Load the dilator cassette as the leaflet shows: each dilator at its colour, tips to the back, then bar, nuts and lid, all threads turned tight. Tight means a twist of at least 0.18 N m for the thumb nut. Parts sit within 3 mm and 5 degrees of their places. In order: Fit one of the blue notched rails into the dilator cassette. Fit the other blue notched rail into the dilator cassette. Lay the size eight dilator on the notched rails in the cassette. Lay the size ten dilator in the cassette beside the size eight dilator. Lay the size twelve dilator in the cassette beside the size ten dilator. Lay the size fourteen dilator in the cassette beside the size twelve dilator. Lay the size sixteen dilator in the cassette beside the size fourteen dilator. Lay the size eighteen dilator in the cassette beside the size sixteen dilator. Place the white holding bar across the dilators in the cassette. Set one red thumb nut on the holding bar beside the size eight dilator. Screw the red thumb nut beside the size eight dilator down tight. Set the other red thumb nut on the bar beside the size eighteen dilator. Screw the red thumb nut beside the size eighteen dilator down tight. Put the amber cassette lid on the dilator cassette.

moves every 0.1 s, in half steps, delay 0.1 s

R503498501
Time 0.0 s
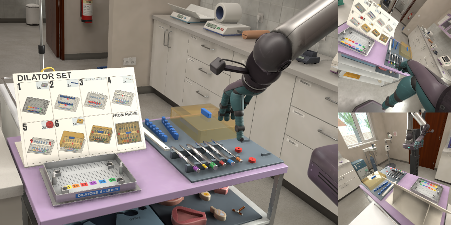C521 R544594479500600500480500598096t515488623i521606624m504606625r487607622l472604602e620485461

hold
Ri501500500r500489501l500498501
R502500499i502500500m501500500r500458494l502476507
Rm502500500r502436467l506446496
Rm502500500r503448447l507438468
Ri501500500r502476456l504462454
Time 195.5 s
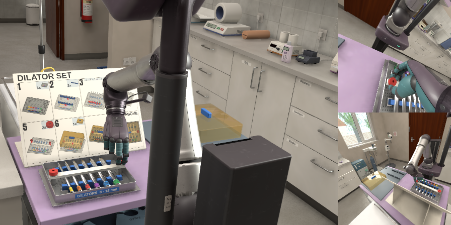C521 R475654540500600500518500402018t515530624i524563625m506563624r490543556l478542551e507563499

R502498499500558500500
R502498499500580500500
R503498501501606502500i498494498m500497499
R503498501501622502500
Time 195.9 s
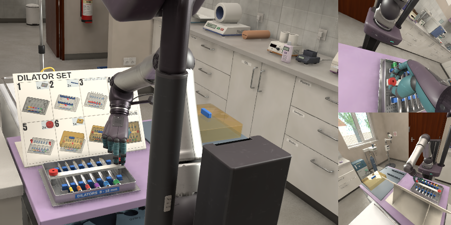C521 R475654541501600500483500401018t515530624i524563625m506563624r490543556l478542551e510561497

R503498501501630502500e530468440
R504498499499634503500
R504500499499634503500
R506500498501636502500
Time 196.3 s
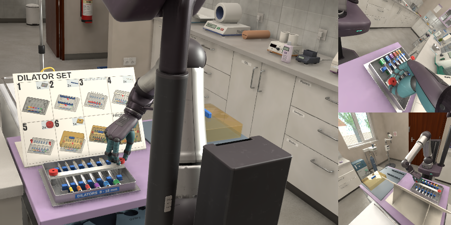C521 R475654541500600500419500441019t515530624i523564625m506563625r490543556l478542551e515556486

R503500498500634500500
R503498498500634500500
R502498499501628502500
R500496500503618501500
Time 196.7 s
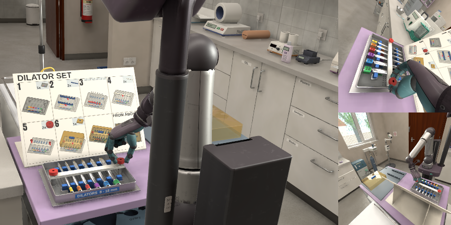C521 R475654540500600499401500517019t515530624i523564625m506563625r490543556l478542551e520551467

R497496502502602499500
R497496502502584499500
R495496503503568501500
R495496503503558501500
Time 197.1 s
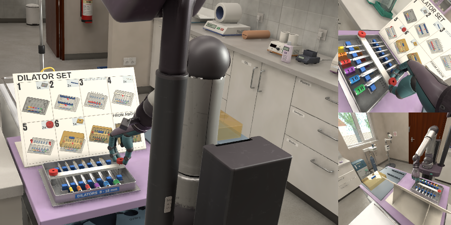C521 R475654540500600499428501569019t515530624i523563625m506563625r490543556l478542551e523550457

R498496504501550502500
R498496504500548500500
R501496504500546500500
R502496506502546499500
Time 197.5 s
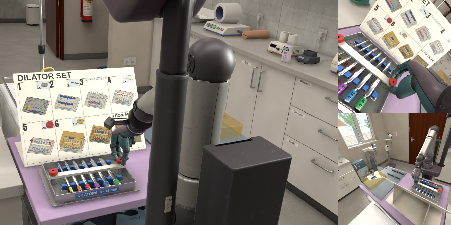C521 R475654540500600499452501588019t514529624i523562625m506563625r490543556l478542551e524550454

R503496505502548499500
R503496505502554499500
R503496505502560499500
R502496503502572499500
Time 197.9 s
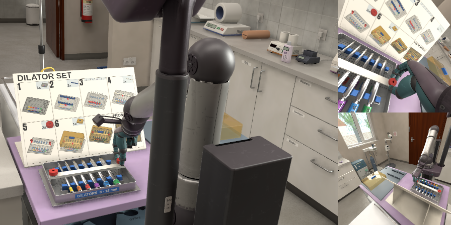C521 R475654540500600499475501597019t514529624i523563625m506563625r490543556l478542551e524550455

R503496501502586499500
R502496499502604499500
R502498496502620499500
R501500494502630499500
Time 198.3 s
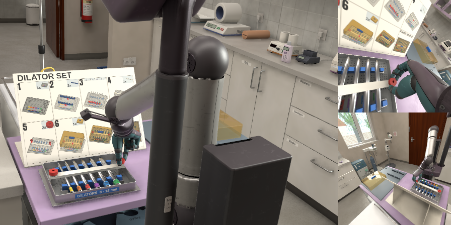C521 R475654540500600500523501597019t514530624i523563625m506563625r490543556l478542551e521550460

R501500494500636500500
R501500497500636500500
R502500499500636500500
R502498499499634498500
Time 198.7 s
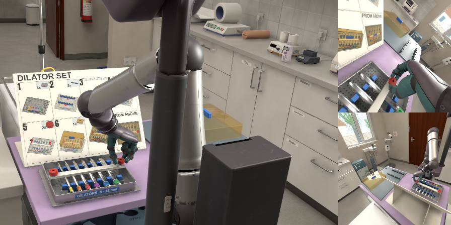C521 R475654540499600501590500544019t515530624i523564625m506564625r490543556l478542551e505555477

R502498499498634501500
R503498501498626501500
R501498502498612501500
R503500501498588501500
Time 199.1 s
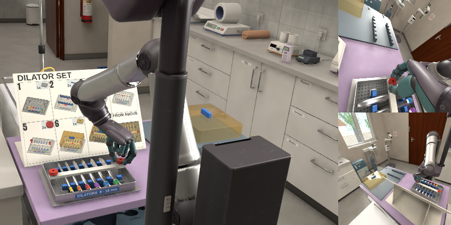C521 R475654540500600501595500468019t515530624i523564625m506564625r490543556l478542551e497561488

R504500499498566501500
R503500498500540500500
hold
hold
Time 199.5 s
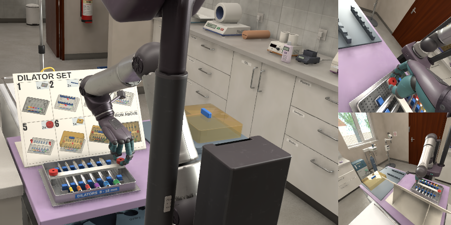C521 R475654540500600500577500436019t515530624i523564625m506563625r490543556l478542551e496562492

hold
R503498498498484501500t501509498i499494499
R502498499500466500500t500504499i500498500m500499500
R502496499500440500500t500499500i500501500m500501500
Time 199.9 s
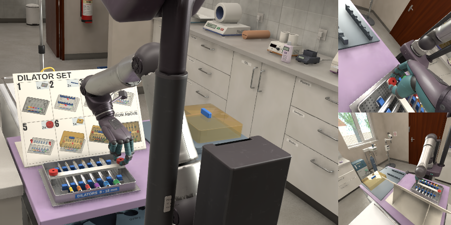C521 R475654540500600500578500438019t515530624i523564625m506563625r490543556l478542551e496562491

R502496499501416502500t500498500i500503500m500503500
R502496499500392500500t500496500i500505500m500505500
R501496497500376500500t499493500i500506500m500507500r500499504l500500502
R501496497502368499500i500504500l500499503
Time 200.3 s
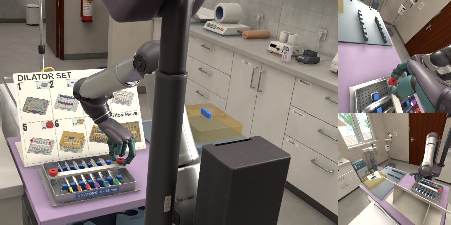C521 R475653540500600500597500475024t516527624i523567626m506566625r490543556l478542551e498559486

R501496494502364499500t500497500r500498507l501498506
R502496496502362499500
R504496495500362500500m501500500r500501503l500500503
R503496498500364500500r500500502l500500502
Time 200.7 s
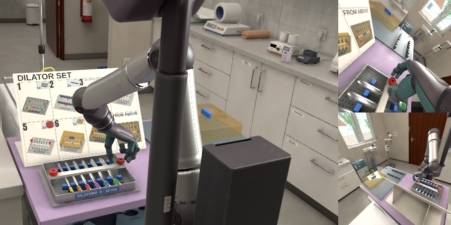C521 R475653540500600500586500552034t515522624i524571626m506571625r490541563l479540556e507553473

R504494499500366500500r500500502l500500502
R504494502501378502500l501499502
R504494507501394502500
R504494509501412502500r500499501
